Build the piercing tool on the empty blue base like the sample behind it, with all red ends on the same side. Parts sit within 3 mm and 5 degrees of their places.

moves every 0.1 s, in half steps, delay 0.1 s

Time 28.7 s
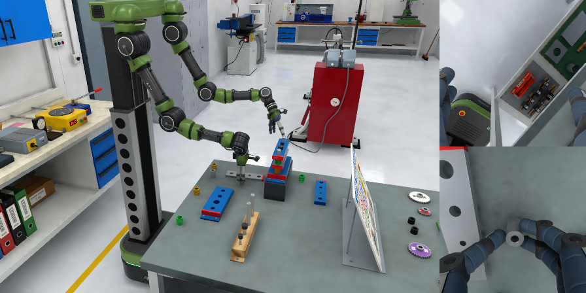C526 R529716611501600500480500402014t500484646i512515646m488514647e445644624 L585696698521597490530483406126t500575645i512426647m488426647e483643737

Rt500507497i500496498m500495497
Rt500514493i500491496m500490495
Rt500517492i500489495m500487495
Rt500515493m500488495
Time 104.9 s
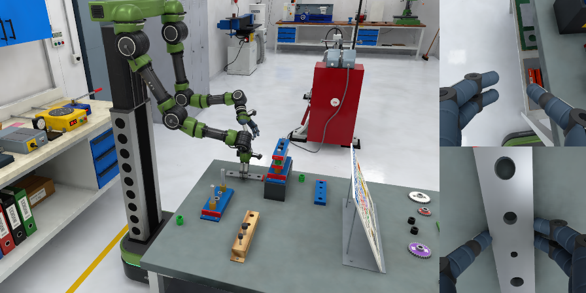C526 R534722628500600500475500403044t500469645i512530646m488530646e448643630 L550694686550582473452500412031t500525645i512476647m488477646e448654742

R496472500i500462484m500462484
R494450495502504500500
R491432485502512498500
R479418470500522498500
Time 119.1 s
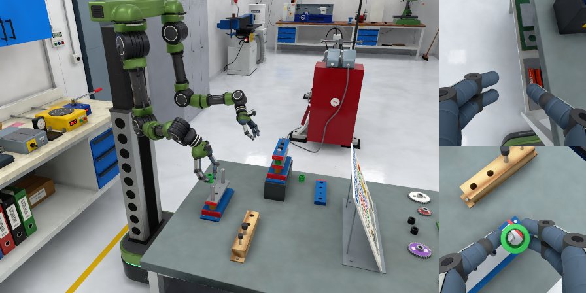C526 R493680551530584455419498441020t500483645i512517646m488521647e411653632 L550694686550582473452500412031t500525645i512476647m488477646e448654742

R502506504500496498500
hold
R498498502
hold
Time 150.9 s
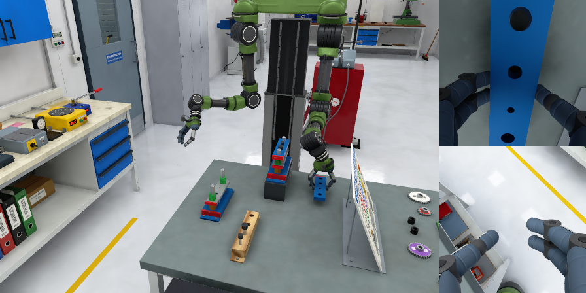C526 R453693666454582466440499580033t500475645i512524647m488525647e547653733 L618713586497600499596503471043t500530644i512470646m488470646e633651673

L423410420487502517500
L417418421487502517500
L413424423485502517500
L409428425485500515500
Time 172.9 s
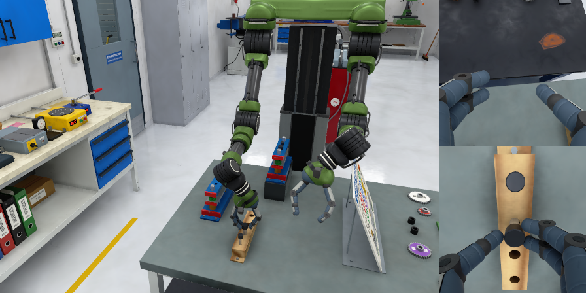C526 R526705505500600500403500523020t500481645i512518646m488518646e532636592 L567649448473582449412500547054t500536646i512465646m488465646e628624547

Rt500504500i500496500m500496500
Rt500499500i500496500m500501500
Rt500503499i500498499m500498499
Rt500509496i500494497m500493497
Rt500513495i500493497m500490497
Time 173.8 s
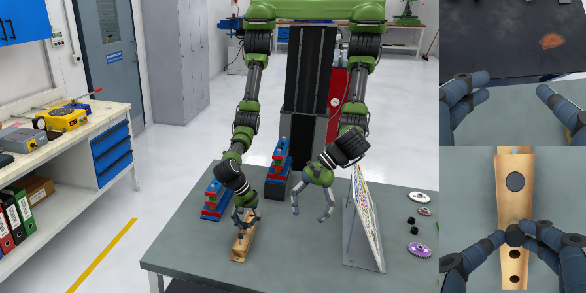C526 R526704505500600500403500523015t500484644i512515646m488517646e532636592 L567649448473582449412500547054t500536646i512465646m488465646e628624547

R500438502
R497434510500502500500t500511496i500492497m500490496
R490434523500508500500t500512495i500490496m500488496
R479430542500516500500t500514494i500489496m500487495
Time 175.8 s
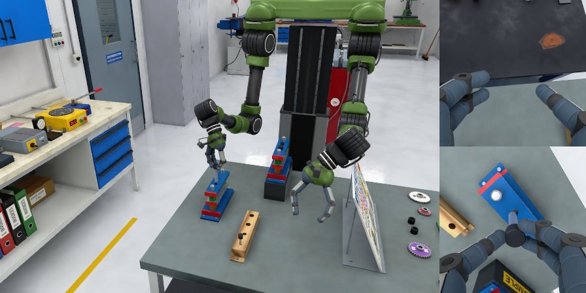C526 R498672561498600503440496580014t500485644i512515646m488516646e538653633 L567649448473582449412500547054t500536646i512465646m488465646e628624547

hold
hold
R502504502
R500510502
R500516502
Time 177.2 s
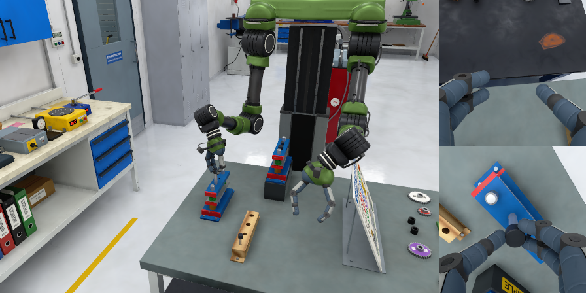C526 R498677562498600504440496580014t500485644i512515646m488516646e539653636 L567649448473582449412500547054t500536646i512465646m488465646e628624547

R502544502
R502550504t500513495m500486494
R500544502
R500534502
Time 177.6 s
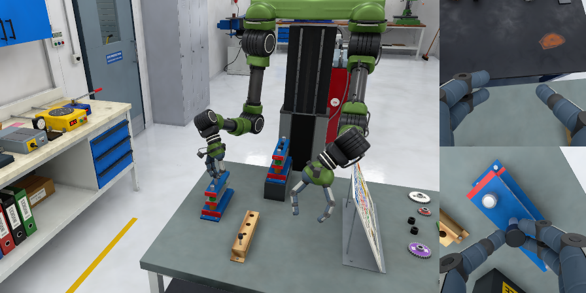C526 R498684562499600503440497580014t500484644i512515646m488516646e541653638 L567649448473582449412500547054t500536646i512465646m488465646e628624547

R502524502
R502520502
R502516502
R502512502
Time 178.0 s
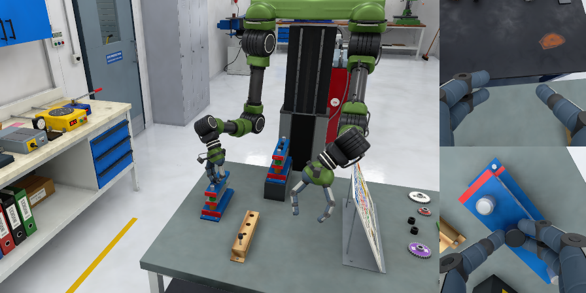C526 R498689562498600503440497580014t500484644i512514646m488516646e542654639 L567649448473582449412500547054t500536646i512465646m488465646e628624547

hold
hold
hold
R500498502t500510497i500492497m500490496
Rt500503499i500497499m500496499
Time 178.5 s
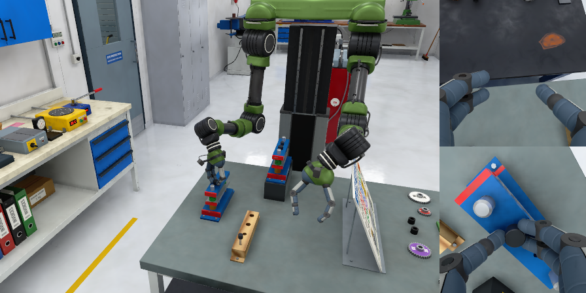C526 R498691562498600503440497580014t500484644i512514646m488516646e542654639 L567649448473582449412500547054t500536646i512465646m488465646e628624547

Rt500499500i500501500m500501500
Rt500498500i500502500m500502500
R502498502t500498500i500503500m500503500
hold
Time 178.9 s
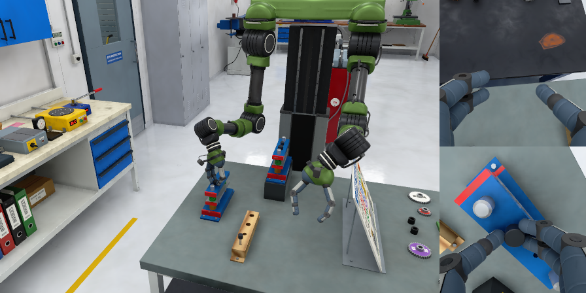C526 R498691562498600503440497580018t500482645i512516646m488518646e542654639 L567649448473582449412500547054t500536646i512465646m488465646e628624547

hold
hold
Rt500499500i500502500
Rt500498500i500503500m500501500
hold
Rt500498500
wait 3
R500476502t500497500i500502500m500503500
R502456496i500503500
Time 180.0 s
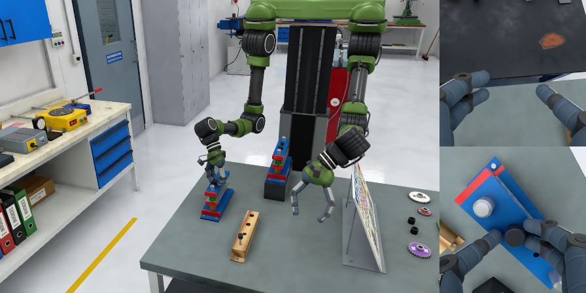C526 R498691562498600503440497580025t500478645i512521646m488520646e542654639 L567649448473582449412500547054t500536646i512465646m488465646e628624547

R510450471500498500500m500503500
R521460442
R529472413498496500500
R533482395498494500500
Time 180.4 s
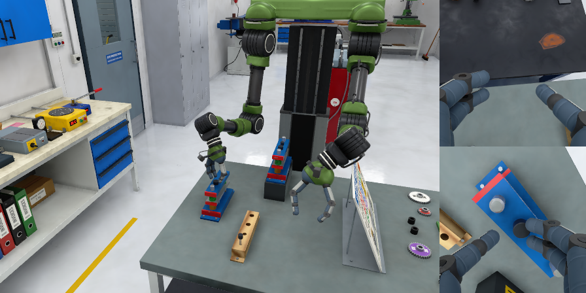C526 R499684557498600503439497579031t500476645i512523646m488523646e540653635 L567649448473582449412500547054t500536646i512465646m488465646e628624547

R536490385498492500500
R538496382498492500500
R538502382498492500500
R536506383498492500500
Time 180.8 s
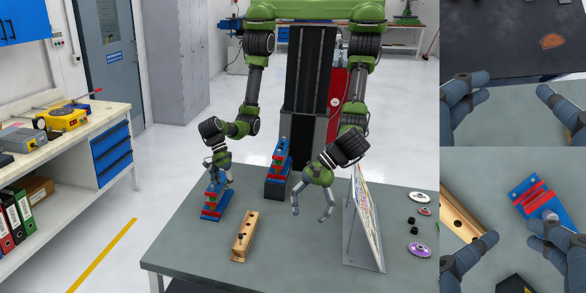C526 R505682538498600502436497577031t500476645i512524646m488524646e535650623 L567649448473582449412500547054t500536646i512465646m488465646e628624547

R536514383496490498500
R536520385496488498500
R539530388498488498500
R541536392498488498500
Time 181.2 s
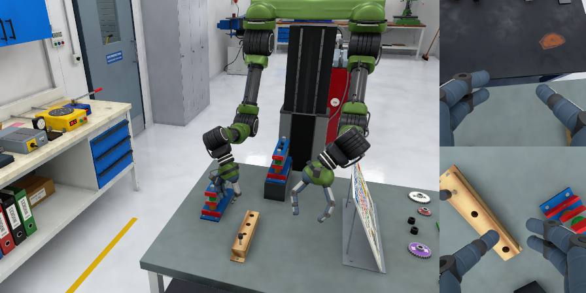C526 R511685518498600502432498573031t500476645i512524646m488524646e532645608 L567649448473582449412500547054t500536646i512465646m488465646e628624547

R543536396498490498500
R544530402
R537520419496496498500
R529512439
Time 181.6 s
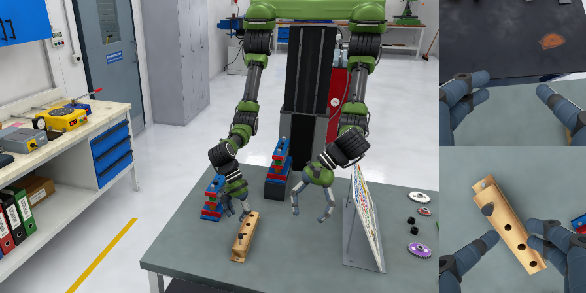C526 R518691499500600502428499569031t500476645i512524646m488524646e531637593 L567649448473582449412500547054t500536646i512465646m488465646e628624547

R517506464
hold
hold
hold
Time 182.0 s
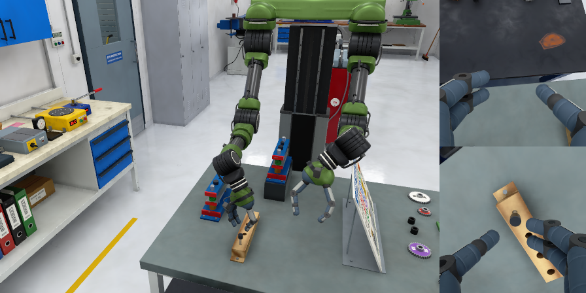C526 R522693490500600500427500568031t500476645i512524646m488524646e531631586 L567649448473582449412500547054t500536646i512465646m488465646e628624547

hold
R500524504t500504500i500496500m500495500
R498550504
R498564504
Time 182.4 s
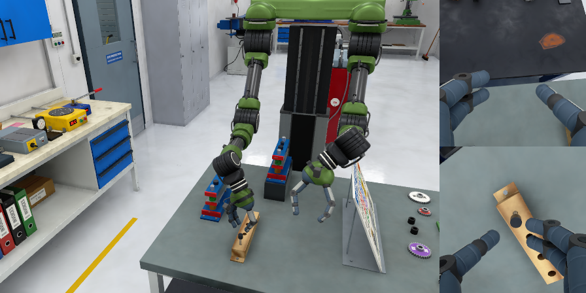C526 R522695491500600500427500568028t500477645i512522646m488522646e531631586 L567649448473582449412500547054t500536646i512465646m488465646e628624547

R498558502t500503500i500496500m500496500
R500538502t500501500i500499500m500498500
Rt500507498i500495499m500495498
R502504504t500501500i500499500m500499500
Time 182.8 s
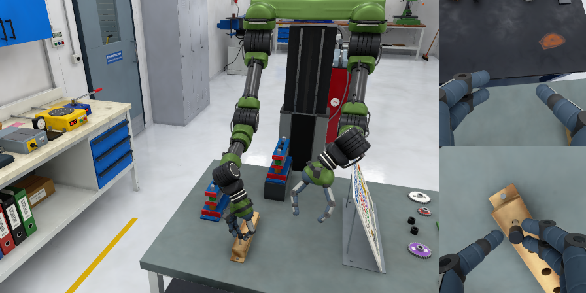C526 R521704490500600500427500568021t500480645i512519646m488518646e531630585 L567649448473582449412500547054t500536646i512465646m488465646e628624547

Rt500506499i500495499m500495499
Rt500499502i500500501m500501501
Rt500503499i500497499m500497499
Rt500497501i500501501m500502501
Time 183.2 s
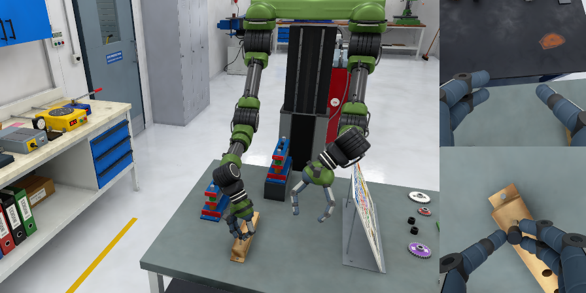C526 R521705491500600500427500568014t500484645i512516646m488515646e531630585 L567649448473582449412500547054t500536646i512465646m488465646e628624547

hold
Ri500502501
hold
Rt500502500i500498500m500498500
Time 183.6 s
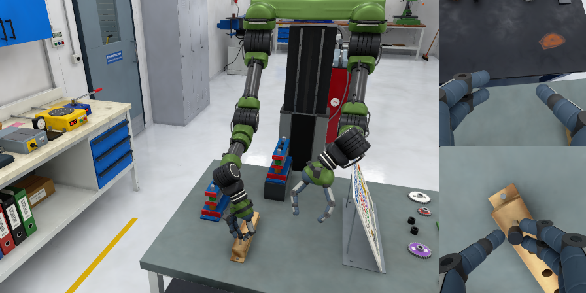C526 R521705490500600500427500568017t500482645i512517647m488516647e531630585 L567649448473582449412500547054t500536646i512465646m488465646e628624547

Rt500504500i500495500m500495500
Rt500504500
Rt500504500i500495500m500495500
Rt500499500i500495500m500499500
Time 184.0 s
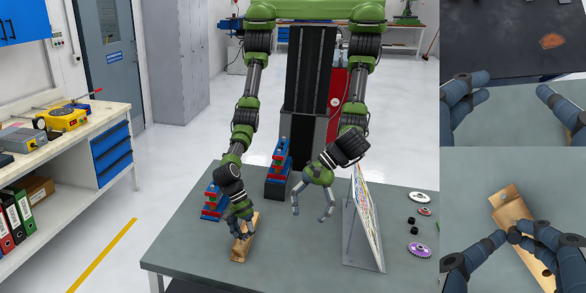C526 R521705491500600500427500568011t500485645i512513647m488513647e531630585 L567649448473582449412500547054t500536646i512465646m488465646e628624547

Rt500499500i500498500
Rt500506498i500496498m500495498
Rt500513495i500494497m500491496
Rt500514494i500493496m500490496
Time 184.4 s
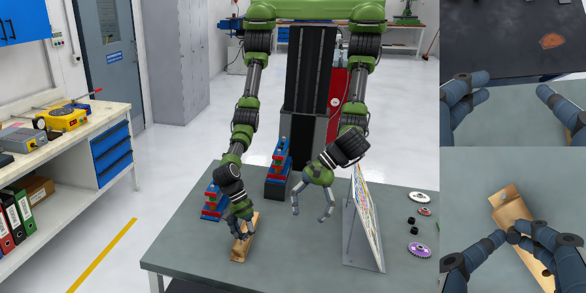C526 R521705491500600500427500568009t500485645i512511647m488512647e531630585 L567649448473582449412500547054t500536646i512465646m488465646e628624547

R500482502t500512495i500493497m500490496
R500462502i500492497
R500446502t500510496
R500440504m500489496
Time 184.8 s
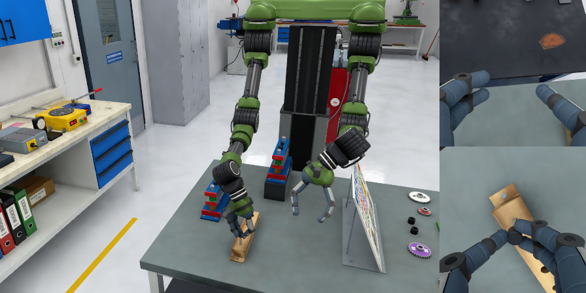C526 R521701490500600500427500568007t500487644i512510646m488512647e531630585 L567649448473582449412500547054t500536646i512465646m488465646e628624547

R497442516t500511496
R495448535500502500500t500513495i500490496m500487495
R489452563502506498500t500514493i500489495m500486494
R483454586502508498500t500515493
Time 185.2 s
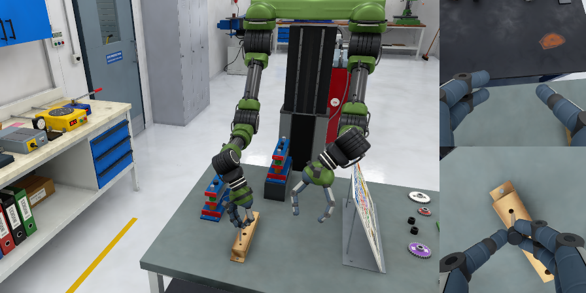C526 R521692494500600500427500569007t500487645i512510646m488512647e532633589 L567650448473582449412500547054t500536646i512465646m488465646e628624547

R481450604504510498500
R481446612504514500500t500514494m500485494
R482438614506518499500
R485432614506522499500
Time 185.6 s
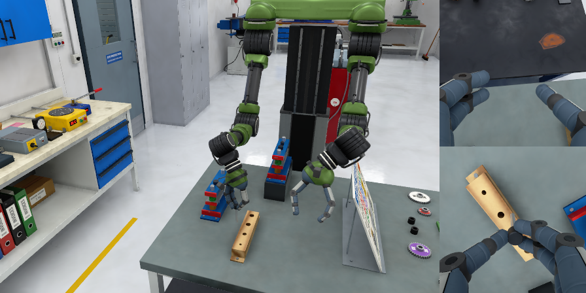C526 R517683511501600501432500574006t500488644i512510646m488512647e533642602 L567649448473582449412500547054t500536646i512465646m488465646e628624547

R484432614506524499500
R482440616506524501500
R474454621504522502500
R468466623502518502500
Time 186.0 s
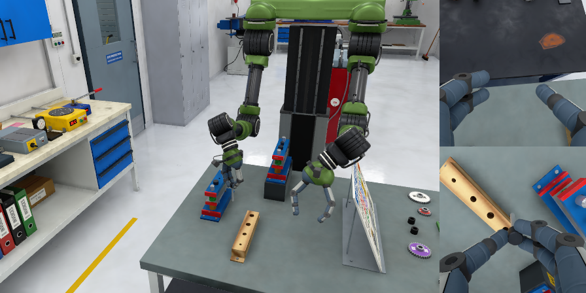C526 R514673530501600503443498582006t500488644i512510646m488512647e535648615 L567649448473582449412500547054t500536646i512465646m488465646e628624547

R467478627502516504500
R465488627502512504500
R466496623500510504500
R466500617500508502500
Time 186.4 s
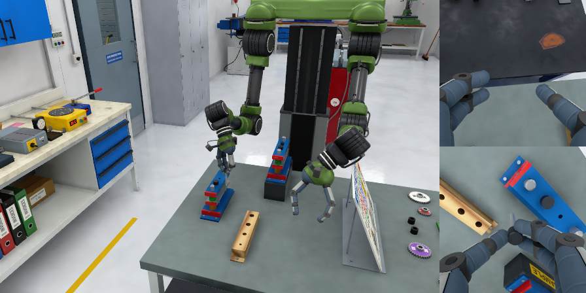C526 R508669551500600503451497587006t500488644i512510646m488512647e538652629 L567649448473582449412500547054t500536646i512465646m488465646e628624547

R470504601500506502500
R477508584502504502500
R483512564502504502500
R488516547
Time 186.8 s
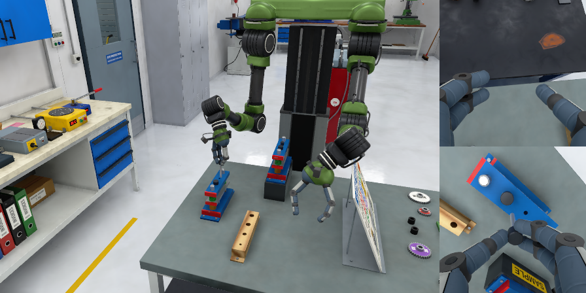C526 R503670568499600503454497589006t500488644i512510646m488512647e543654640 L567649448473582449412500547054t500536646i512465646m488465646e628624547

R493512531t500512495i500490496
Rt500509497i500493497m500488495
hold
R500500502
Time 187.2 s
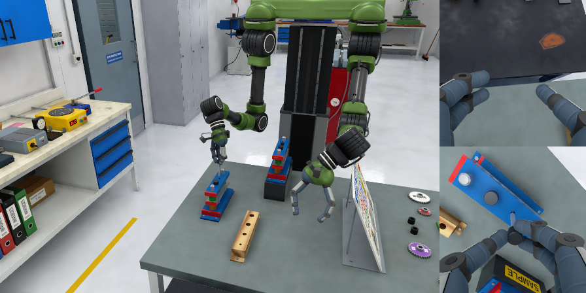C526 R502672573499600504455496589007t500487645i512510646m488512647e546654644 L567649448473582449412500547054t500536646i512465646m488465646e628624547

Rm500489495
hold
R502500502
R502508502498500500500
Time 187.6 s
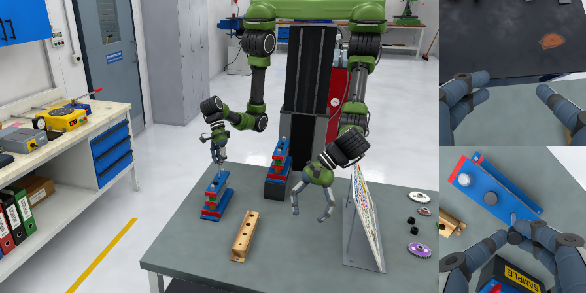C526 R501672573499600504455496589007t500487645i512510646m488512646e546654644 L567649448473582449412500547054t500536646i512465646m488465646e628624547

R502514504498500498500
R502518504
R502518504
R500520502
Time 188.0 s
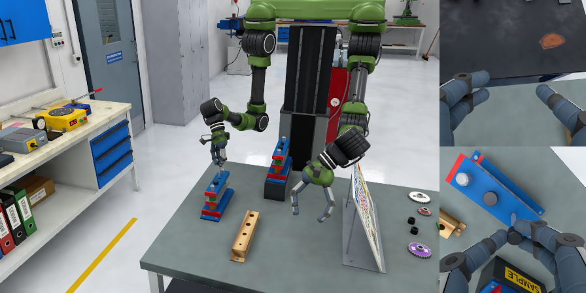C526 R502675573500600503455497589007t500487645i512510646m488512646e547654645 L567649448473582449412500547054t500536646i512465646m488465646e628624547

R500516502
R500510502
R502504502
hold
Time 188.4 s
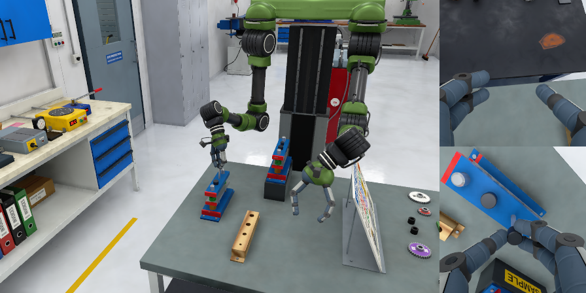C526 R501677573500600503455497589007t500487645i512510646m488512646e548654646 L567649448473582449412500547054t500536646i512465646m488465646e628624547

hold
hold
R500512502498500500500
R500528502
R500546502498500500500
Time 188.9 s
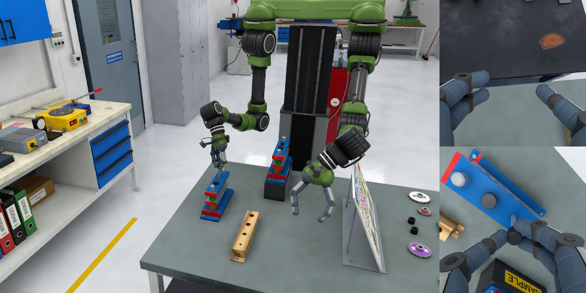C526 R502678573500600503455497589007t500487645i512510646m488512646e548654646 L567649448473582449412500547054t500536646i512465646m488465646e628624547

R502552502
R502546502
R502534502
R502524502
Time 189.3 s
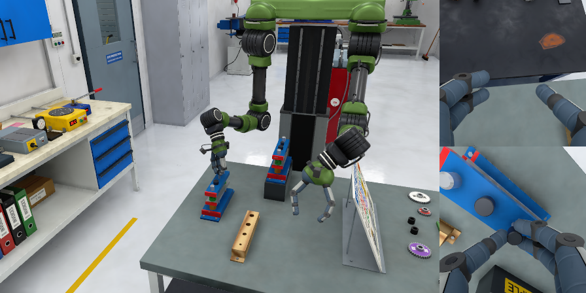C526 R502686573500600502455498589007t500487645i512510646m488512646e550654648 L567649448473582449412500547054t500536646i512465646m488465646e628624547

R502520502
R502516502
R500512502
R500506502
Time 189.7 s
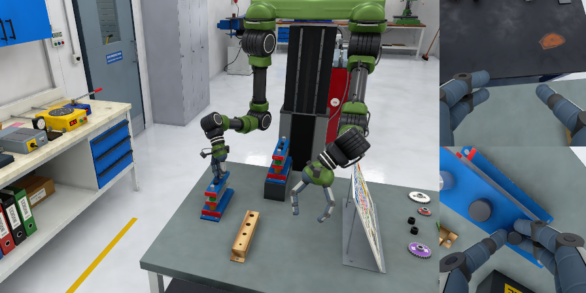C526 R502690573500600502455498589007t500487645i512510646m488512646e551654649 L567649448473582449412500547054t500536646i512465646m488465646e628624547

hold
hold
Rt500508497i500494498m500491497
Rt500503499i500498499m500497499
Rt500499500i500501500m500501500
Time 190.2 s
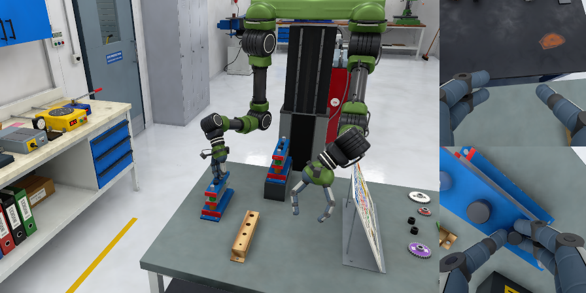C526 R502691573500600502455498589007t500487645i512510646m488512647e551654650 L567649448473582449412500547054t500536646i512465646m488465646e628624547

Rt500498500i500502500m500502500
Rt500497500i500503500m500503500
hold
Rt500498500
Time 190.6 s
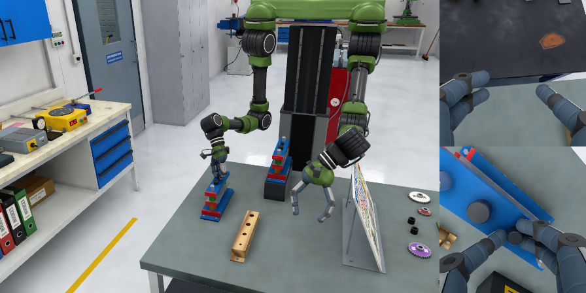C526 R501691573500600502455498589012t500485645i512513646m488515647e551654650 L567649448473582449412500547054t500536646i512465646m488465646e628624547

hold
hold
Rm500501500
Rt500498501
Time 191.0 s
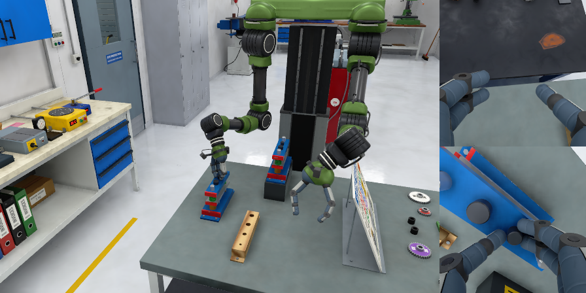C526 R501691573500600502455498589014t500484645i512514646m488515647e551654650 L567649448473582449412500547054t500536646i512465646m488465646e628624547

hold
hold
R502478502
R502456502498500500500t500494500i500505500m500504500
R500430500494492504500t500487500i500514500m500512500
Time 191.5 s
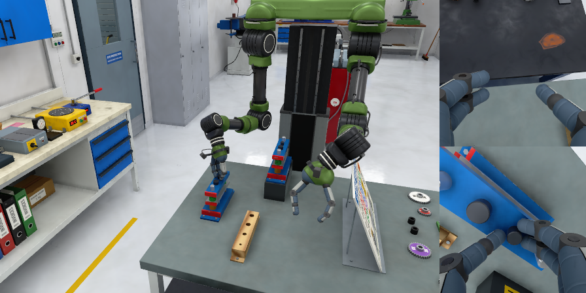C526 R502690573500600502455498589015t500483645i512514646m488516647e551654649 L567649448473582449412500547054t500536646i512465646m488465646e628624547

R500420498489486507500t500480500i500522500m500520500
R500416496483478511500t500475500i500527500m500526500
R499422494477472516500i500521500
R498430494475470518500m500513500
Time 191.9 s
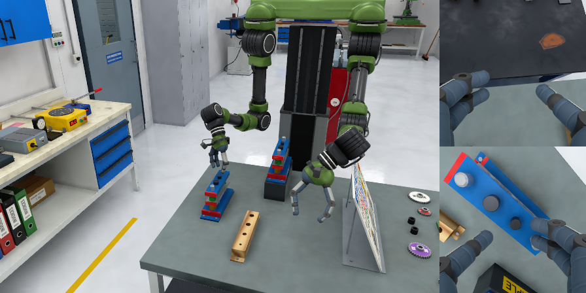C526 R501678572496600496449501586052t500464646i512533647m488533647e550654648 L567649448473582449412500547054t500536646i512465646m488465646e628624547

R499438494476470520500
R499444494476470520500
R499452494478470522500
R499458494478472524500
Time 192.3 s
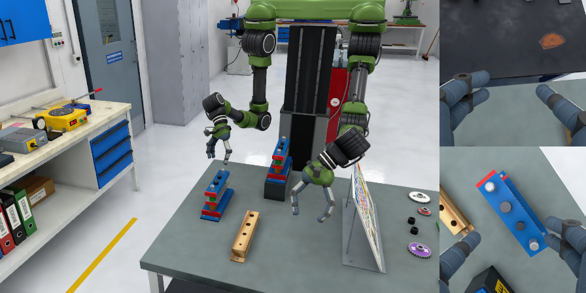C526 R501667571487597480434506574075t500453645i512545647m488546647e551654649 L567649448473582449412500547054t500536646i512465646m488465646e628624547

R499464494478474526500
R500470496478474526500
R500474496480476526500
R502480498484480521500
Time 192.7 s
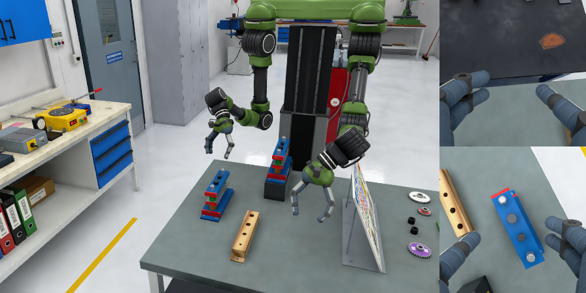C526 R500660569478591465422505562075t500453645i512545647m488546647e553654651 L567649448473582449412500547054t500536646i512465646m488465646e628624547

R502486500489484517500
R500492500
hold
hold
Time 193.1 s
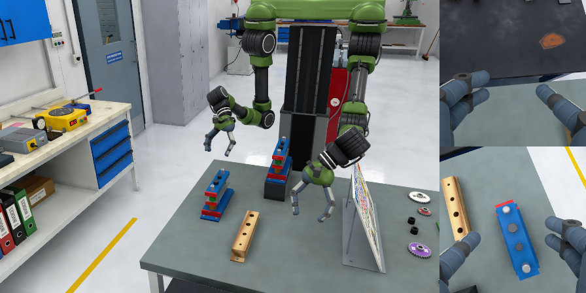C526 R500657568472585455415500553075t500453645i512545647m488546647e556653653 L567649448473582449412500547054t500536646i512465646m488465646e628624547

hold
hold
hold
hold
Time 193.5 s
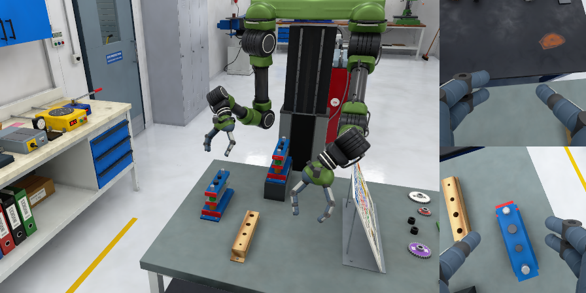C526 R500657568472585455415500553075t500453645i512545647m488546647e556653653 L567649448473582449412500547054t500536646i512465646m488465646e628624547

hold
hold
hold
hold
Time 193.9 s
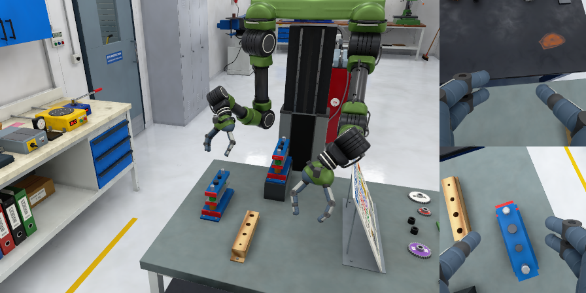C526 R500657568472585455415500553075t500453645i512545647m488546647e556653653 L567649448473582449412500547054t500536646i512465646m488465646e628624547

done
